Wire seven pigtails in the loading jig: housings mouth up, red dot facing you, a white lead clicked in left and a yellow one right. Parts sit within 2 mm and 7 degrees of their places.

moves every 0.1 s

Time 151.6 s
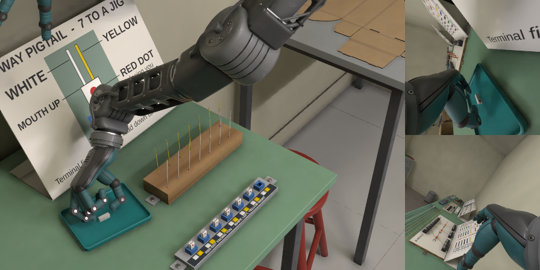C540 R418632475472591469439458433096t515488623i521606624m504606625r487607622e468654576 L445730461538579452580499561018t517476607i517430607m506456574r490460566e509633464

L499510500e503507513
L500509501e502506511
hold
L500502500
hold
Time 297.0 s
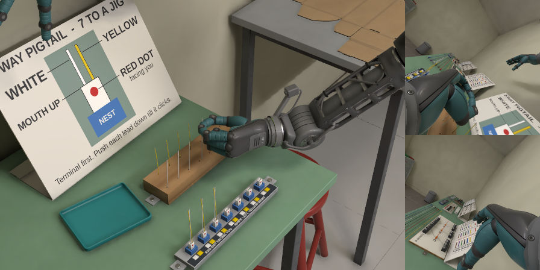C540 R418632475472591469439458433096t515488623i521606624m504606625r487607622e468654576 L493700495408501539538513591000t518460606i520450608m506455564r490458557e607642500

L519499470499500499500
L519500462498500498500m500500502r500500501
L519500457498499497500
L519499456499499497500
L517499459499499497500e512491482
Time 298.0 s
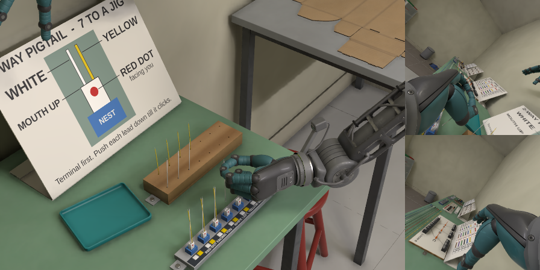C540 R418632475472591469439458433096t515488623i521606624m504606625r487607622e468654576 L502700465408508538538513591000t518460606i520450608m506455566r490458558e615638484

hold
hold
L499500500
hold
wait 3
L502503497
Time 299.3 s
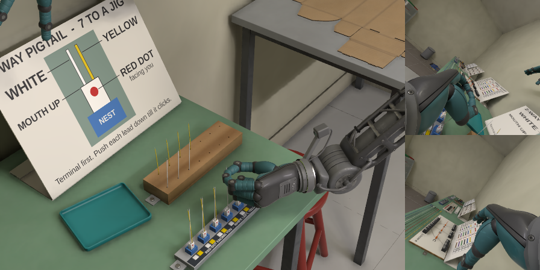C540 R418632475472591469439458433096t515488623i521606624m504606625r487607622e468654576 L503702463408508537538513591000t518460606i520450608m506455566r490458558e614639482

L497503499
L497503499
L498502499
L498502500
L499502500
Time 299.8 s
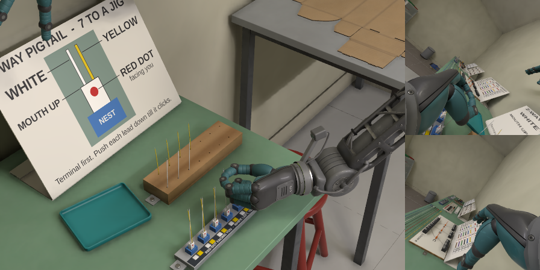C540 R418632475472591469439458433096t515488623i521606624m504606625r487607622e468654576 L502703462408508537538513592000t518461606i519450607m506455566r490458558e613640482

Li501503498
L500502500t500496498
L500501500i501504498
hold
Lt500495498i500505497m500500499r500500499
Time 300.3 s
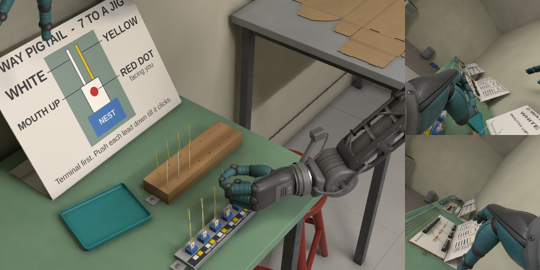C540 R418633475472591469439458433096t515488623i521606624m504606625r487607622e468654576 L502704462408508537538513592000t518460606i520450608m506455566r490458558e612640482

Lm500500498r500500498
hold
Lm500500498r500499498
hold
hold
L500496500
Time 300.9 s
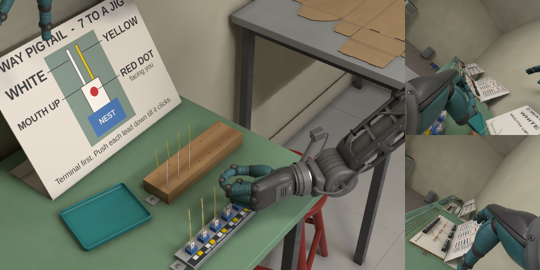C540 R418632475472591469439458433096t515488623i521606624m504606625r487607622e468654576 L502704462408508537538513592000t518460606i519450608m506455563r490457556e612640482

L500492502
L501491506
L502493509
L501497507
L500499503
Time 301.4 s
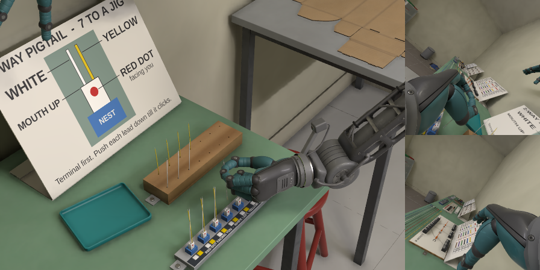C540 R418633475472591469439458433096t515488623i521606624m504606625r487607622e468654576 L502701465408508537538513592000t518460606i519450608m506455563r490457556e615638484

hold
hold
hold
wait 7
L502502495
L503505490
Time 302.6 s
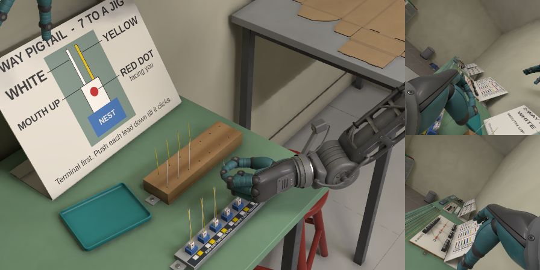C540 R418633475472591469439458433096t515488623i521606624m504606625r487607622e468654576 L503701464408508537538513591000t518460606i519450608m506455563r490457556e614638483

L503505489
L502504493
L500503497
L498503499
L497502499
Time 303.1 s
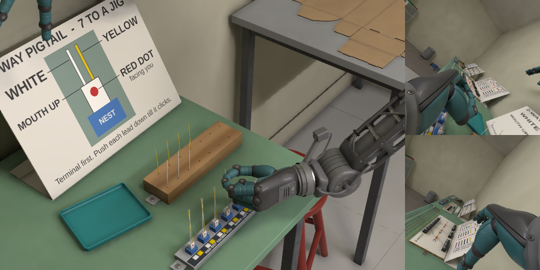C540 R418632475472591469439458433096t515488623i521606624m504606625r487607622e468654576 L503703461408508537538513591000t518460606i519450608m506455563r490457556e613639481

L497503500
L498503499
L498502500
L499501500
L499501500
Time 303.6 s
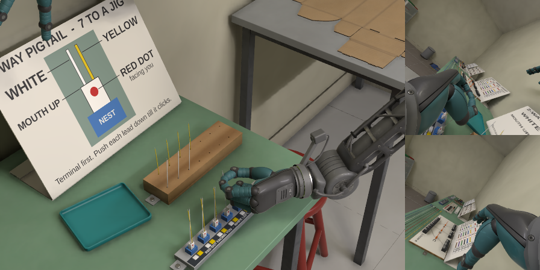C540 R418632475472591469439458433096t515488623i521606624m504606625r487607622e468654576 L502704461408508537538513592000t518460606i519450608m506455563r490457556e612640481

hold
L500501500
hold
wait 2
L500496502
L501492504
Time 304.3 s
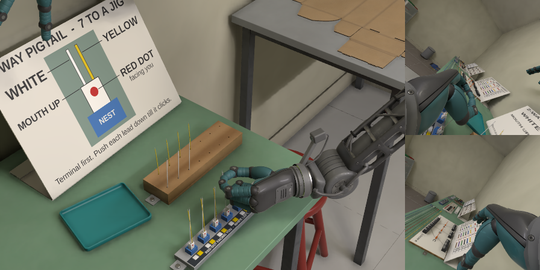C540 R418633475472591469439458433096t515488623i521606624m504606625r487607622e468654576 L501703462408508537538513591000t518460606i519450608m506455563r490457556e612640481

L502491509
L502493512
hold
L500499504
hold
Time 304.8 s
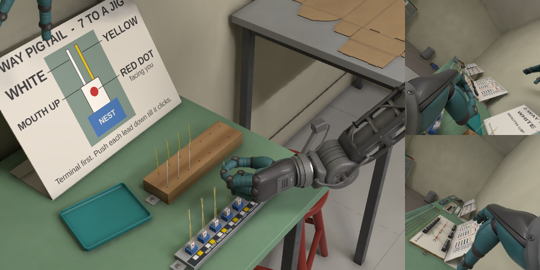C540 R418632475472591469439458433096t515488623i521606624m504606625r487607622e468654576 L502701465408508537538513592000t518460606i519450608m506455563r490457556e614638483

hold
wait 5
L501502494
L502504489
L502504489
L501503493
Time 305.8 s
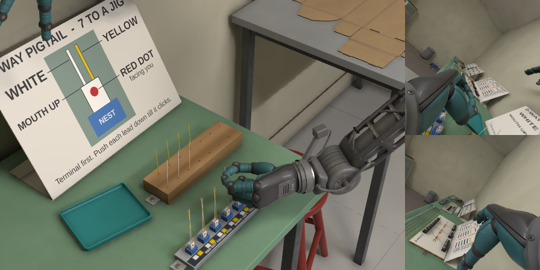C540 R418632475472591469439458433096t515488623i521606624m504606625r487607622e468654576 L503702462408508537538513591000t518460606i519450608m506455563r490457556e614639481

L500503497
L498503498
L497503499
L497503499
L498502500
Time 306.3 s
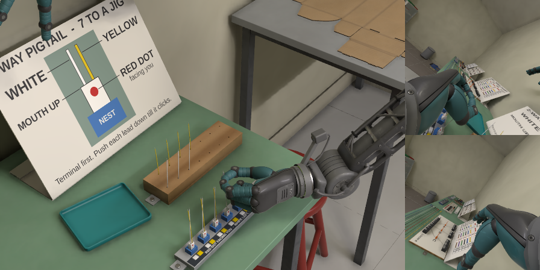C540 R418632475472591469439458433096t515488623i521606624m504606625r487607622e468654576 L502704461408508537538513591000t518460606i519450608m506455563r490457556e612640481

L498502500
hold
L499502500
hold
hold
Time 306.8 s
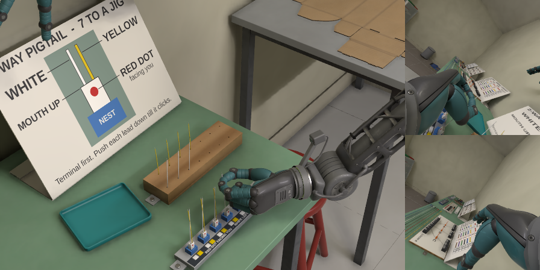C540 R418632475472591469439458433096t515488623i521606624m504606625r487607622e468654576 L501705461408508537538513592000t518460606i519450608m506455563r490457556e611641481

hold
hold
hold
L500501500t499496498i501505496
L501502500
L502503501
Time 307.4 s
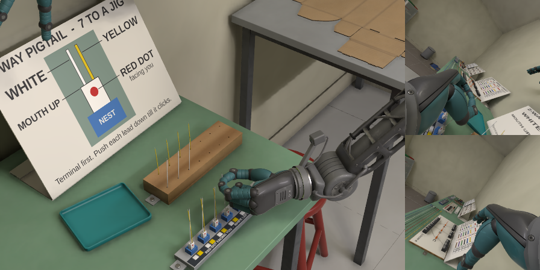C540 R418632475472591469439458433096t515488623i521606624m504606625r487607622e468654576 L501705461408508537538513592000t518460606i519450608m506455563r490457556e611641481

L503503503
L502502503
hold
hold
Lt499497498m500500501r500501501
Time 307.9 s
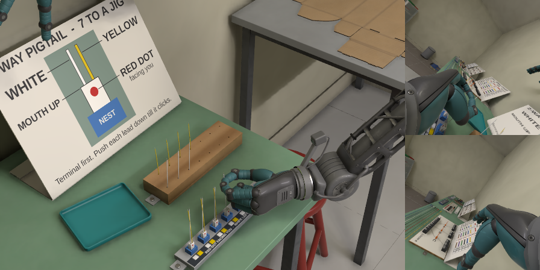C540 R418632475472591469439458433096t515488623i521606624m504606625r487607622e468654576 L502706462408508537538513592000t518460606i519450608m506455563r490457556e611641481

hold
hold
Lt500498499i501502498
Lt500499500i500500501m500500499r500499499
Lt501502500i500498501
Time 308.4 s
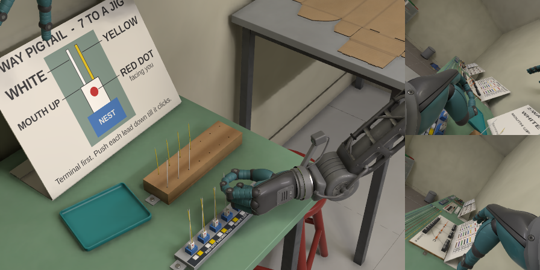C540 R418632475472591469439458433096t515488623i521606624m504606625r487607622e468654576 L502706462408508537538513592000t517461606i520449608m507455563r490457556e611641481

Lt500504500i499494501m500501500r500499500
Lt500511501i498487500m500501505r500502504
Lt500506500i499490499m500502507r500501505
Lm500500508r500501505
Li500499500m500500506r500501505
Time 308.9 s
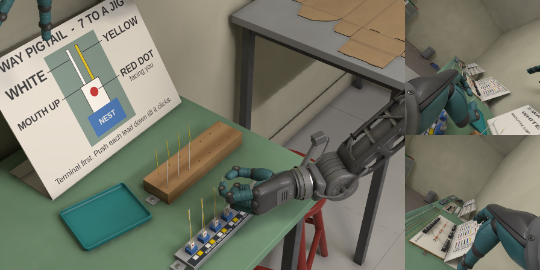C540 R418632475472591469439458433096t515488623i521606624m504606625r487607622e468654576 L502706462408508537538513592006t518468606i518438607m507457571r490458561e611641481

Lm500499504r500501505
Lr500501504
L505501499r500501502
L514501497m500500501
L519501505
